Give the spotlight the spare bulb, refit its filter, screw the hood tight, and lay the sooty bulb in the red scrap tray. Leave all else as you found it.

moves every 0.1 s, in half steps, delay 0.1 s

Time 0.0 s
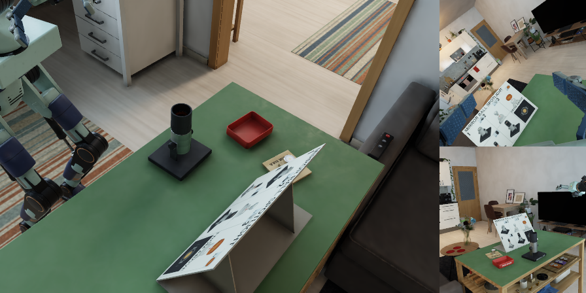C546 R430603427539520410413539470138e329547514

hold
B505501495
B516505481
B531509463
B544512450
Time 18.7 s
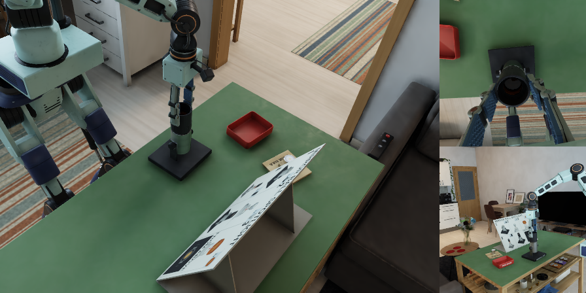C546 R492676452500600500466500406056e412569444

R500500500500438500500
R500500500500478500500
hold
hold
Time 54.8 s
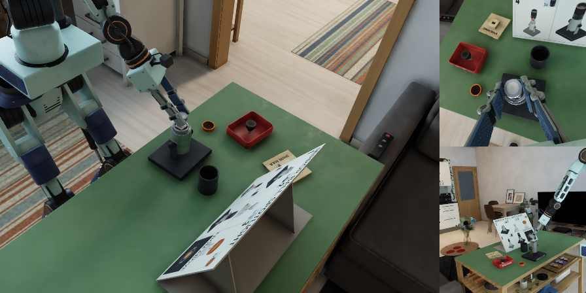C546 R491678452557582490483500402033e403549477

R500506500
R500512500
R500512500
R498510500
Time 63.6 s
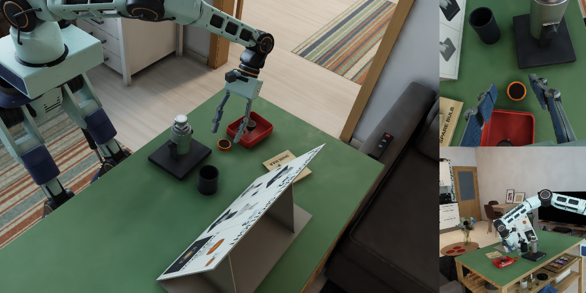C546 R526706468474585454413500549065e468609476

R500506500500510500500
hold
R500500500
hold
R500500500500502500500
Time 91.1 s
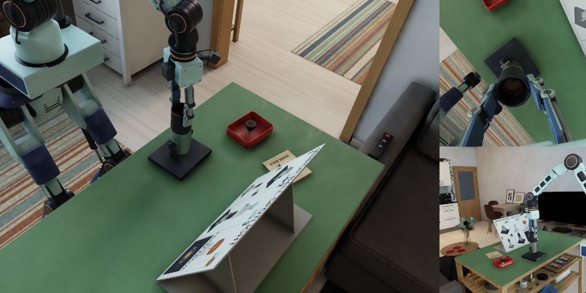C546 R492676452501600500536500407056e426556482

R500502498500598502500
R500502498500562500500
R500502498500522500500
hold
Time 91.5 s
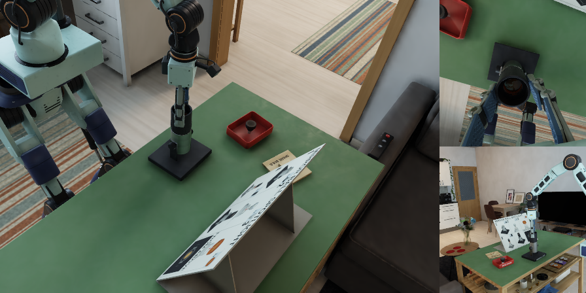C546 R492676452500600500490500401056e427556485

hold
R500502498500500500517
hold
hold
R500500502
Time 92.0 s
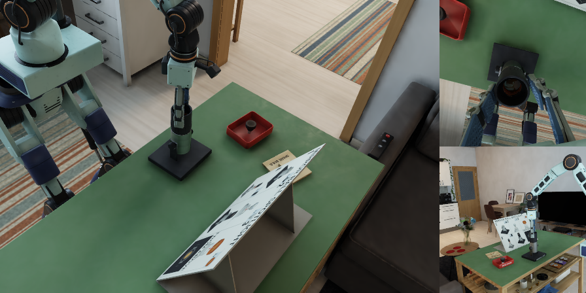C546 R492676452500600500489500401065e427556485

hold
hold
R500500500500476500500e495500489
R500500500500432500500
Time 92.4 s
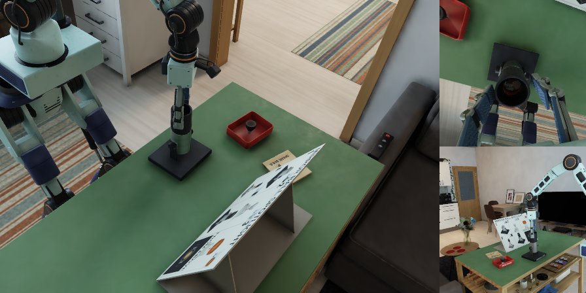C546 R492676452500600500489500401073e427556485

R500500500500404500500
R500500500500396502500
R500500500502396501500
R500500500502392500500
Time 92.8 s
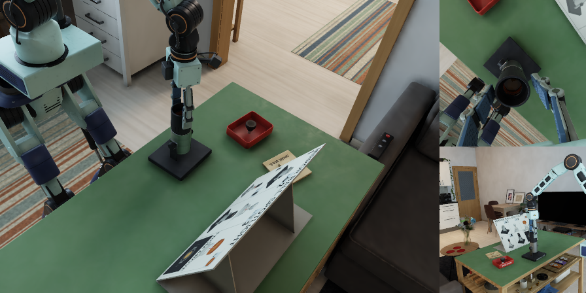C546 R492676452500600499558500419073e425556480

R500500500502394500500
R500498500500396500500
R500500498500394500500
R498500500502394500500e489504472
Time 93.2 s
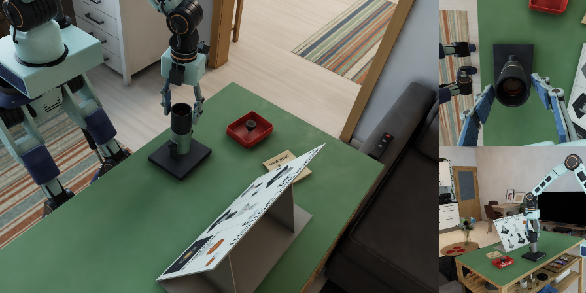C546 R492676452500600500597500476073e424556477

R500500500502392501500
R500500500500394502500
R500500502500394500500
R500502500502394500500
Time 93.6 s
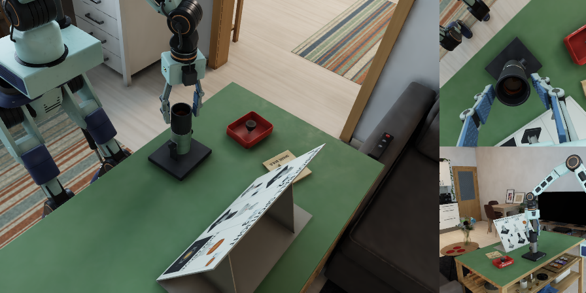C546 R492676452500600500585500553073e422557472

R500500498502394500500
R500500500500394500500
R500500500500396500500e489508470
R500500500500394502500
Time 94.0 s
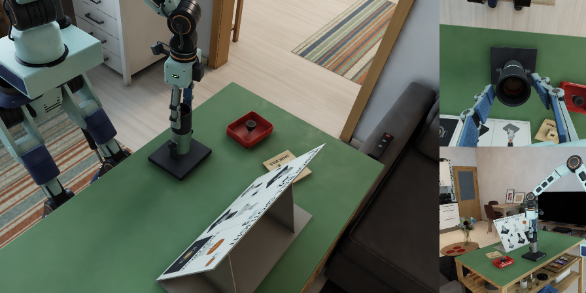C546 R492676452500600500511500599073e419559465

R500500498500394502500
R500500502502394500500
R500502502502394500500
R500500500500394500500
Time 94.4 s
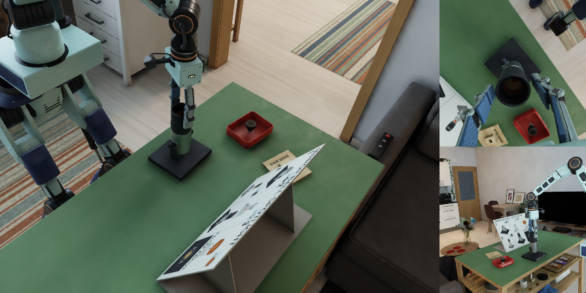C546 R492676452500600500444500583073e417560460

R500500500500396502500e489518463
R500500500500396502500
R500502498502394500500
R500500500502394500500
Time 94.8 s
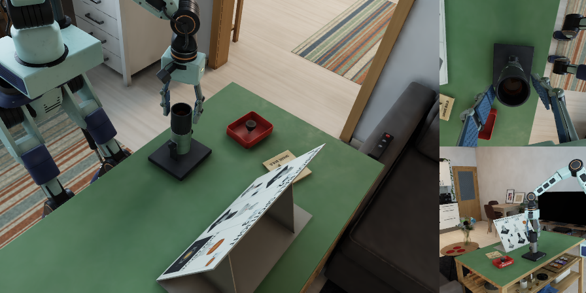C546 R492676452500600500401500517073e415564453

R500500500500392500500
R502500500500396500500
R500500500500396502500e490532457
R500500500500396502500
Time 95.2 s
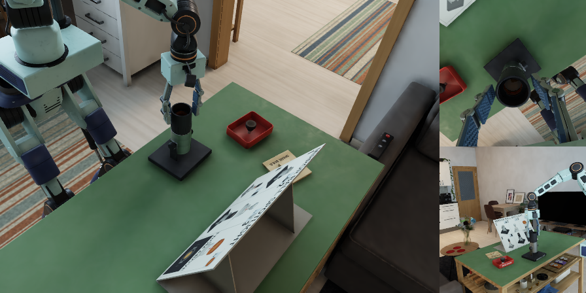C546 R492676452500600500420500441073e413568446

R500502500502394500500
R500500500502394500500
R500500500500420500500
R502500500500460500500
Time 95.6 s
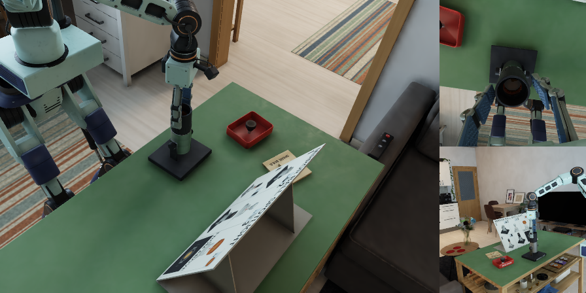C546 R492676452500600500486500401073e410575437

hold
R500500500
hold
hold
R500500500500500500460
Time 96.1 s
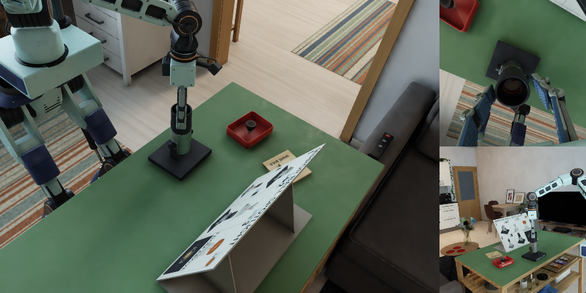C546 R492676452500600500504500400073e410577435

R500500500500500500460
R500500500500500500460
R500500500500500500460
R500500498500500500490
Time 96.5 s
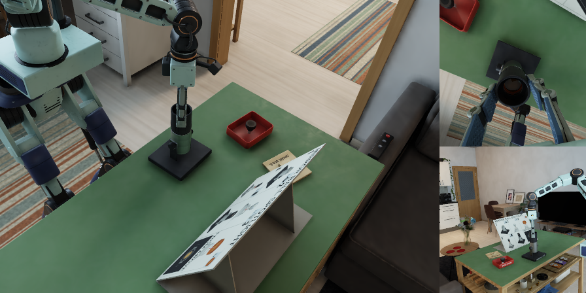C546 R492676452500600500504500400057e410577435

R500500500500500500490
R500500500500508500490
R500500500500544500500
R500500500500584500500
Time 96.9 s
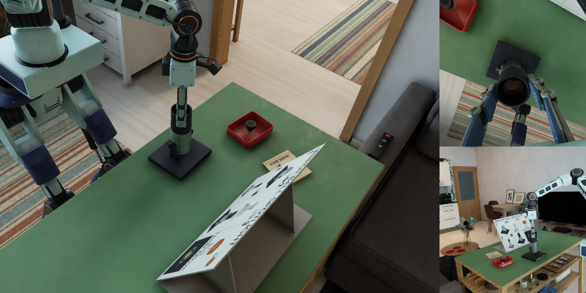C546 R492676452500600500497500400056e411576437

R500500500498604500500
R500500500498606500500e508472533
R500500500498606500500
R500500500498604500500
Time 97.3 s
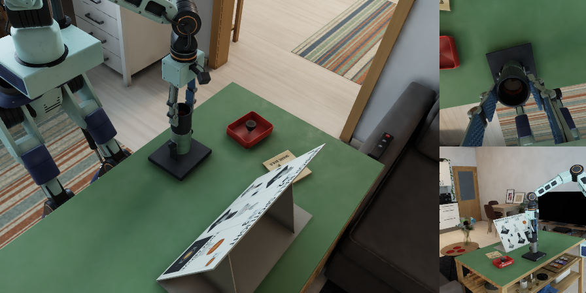C546 R492676452500600500436500423056e412571442

R500500500498606500500
R500500500498606500500
R500500500498606500500
R500500500498608500500
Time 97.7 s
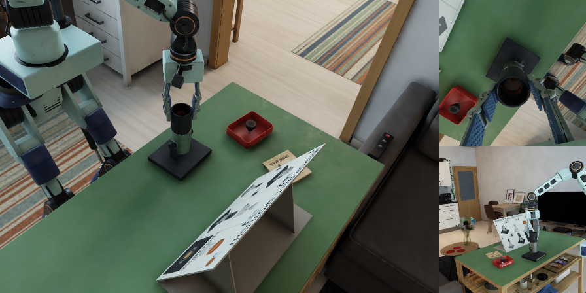C546 R492676452500600501400500503056e414564453

R500500500498604500500
R500500500498606500500
R500500500498604500500e512490526
R502500500498606500500
